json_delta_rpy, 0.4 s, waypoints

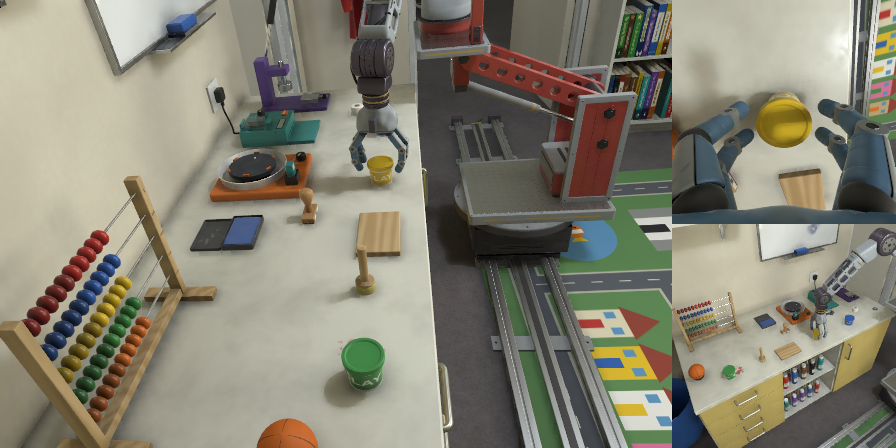R 482 641 53, 0 0 -100, -98 19 0, 77, tips 18 -47 146, 18 46 147, -18 46 146, -18 -46 146. Base. Camera 420 1680 633, 15 -80 -58, -99 -10 -12

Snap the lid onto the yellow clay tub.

{"arm": {"position": {"x": 0.1, "y": 0.1, "z": 0.2}, "grip": 0.70, "thumb": {"thumb_x": 0.2, "thumb_y": -5.2, "thumb_z": 0.0}, "index": {"index_x": 0.0, "index_y": 6.5, "index_z": 0.0}, "middle": {"middle_x": 0.0, "middle_y": 5.7, "middle_z": 0.0}, "ring": {"ring_x": 0.0, "ring_y": -5.7, "ring_z": 0.0}}, "base": {"forward": 0.1, "left": 0.2, "turn_left": 0.0}}
